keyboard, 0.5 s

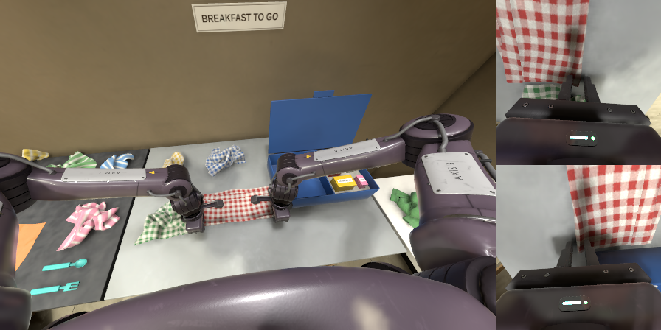R 109 650 250, -1 100 -1, -13 1 99, 22. L -178 651 214, 0 100 0, 13 0 -99, 22. Base. Head -8 52. Camera 669, 0 79 61, 100 0 0

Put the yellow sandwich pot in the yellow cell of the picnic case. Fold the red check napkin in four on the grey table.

R> f4 L> f3
